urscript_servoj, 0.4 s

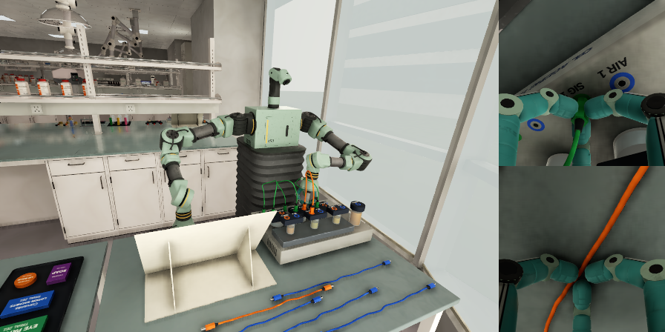R joints 75 74 -111 83 -107 63 -15, 393 -549 -1, 0 0 -100, -99 -14 0, 9, tips 0 -13 132, 11 6 132, -10 6 132. L joints 63 27 -86 125 -150 109 146, 347 46 77, 0 -12 -99, 8 99 -12, 8, tips 0 11 130, 11 -7 131, -10 -7 131. Torso joints 419. Base. Camera 1248 -634 658, -87 36 -33, 37 93 4
servoj([1.3056, 1.2853, -1.9357, 1.4495, -1.8749, 1.1033, -0.2560]) # right
rq_move(239) # right
set_thumb([0.000, -0.013, 0.132]) # right
set_index([0.011, 0.006, 0.132]) # right
set_middle([-0.010, 0.006, 0.132]) # right
servoj([1.1072, 0.4694, -1.5022, 2.1824, -2.6212, 1.8959, 2.5536]) # left
rq_move(240) # left
set_thumb([0.000, 0.011, 0.130]) # left
set_index([0.011, -0.007, 0.131]) # left
set_middle([-0.010, -0.007, 0.131]) # left
set_torso([0.419])
set_base([0.000, 0.000, 0.0000])

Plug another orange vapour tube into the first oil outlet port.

servoj([1.3016, 1.2819, -1.9366, 1.4434, -1.8706, 1.1008, -0.2602]) # right
rq_move(255) # right
set_thumb([0.000, -0.006, 0.133]) # right
set_index([0.005, 0.002, 0.133]) # right
set_middle([-0.005, 0.002, 0.133]) # right
servoj([1.1077, 0.4662, -1.5030, 2.1797, -2.6190, 1.8992, 2.5534]) # left
rq_move(255) # left
set_thumb([0.000, -0.002, 0.121]) # left
set_index([-0.009, 0.005, 0.113]) # left
set_middle([0.010, 0.005, 0.113]) # left
set_base([0.000, 0.000, 0.0001])
